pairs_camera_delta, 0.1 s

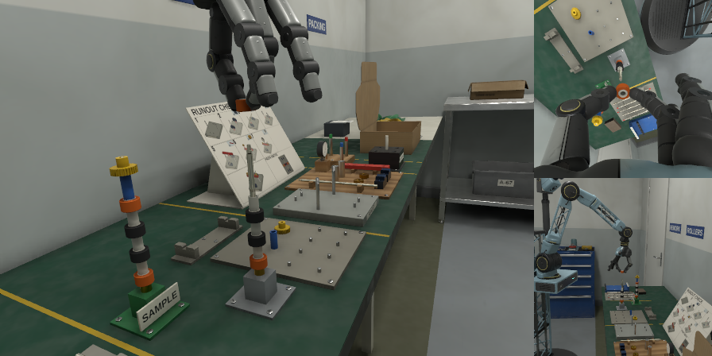R -29 -111 447, 10 97 23, 55 13 -82, 20, tips 0 -23 175, 30 95 177, 0 21 177, -30 95 176. Camera 1079, -7 -96 -27

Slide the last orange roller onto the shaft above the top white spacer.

position x=+1 y=+17 z=+6 grip=-15 thumb thumb_x=+0 thumb_y=+7 thumb_z=-2 index index_x=+0 index_y=+0 index_z=+0 middle middle_x=+0 middle_y=-10 middle_z=-3 ring ring_x=+0 ring_y=+0 ring_z=+0
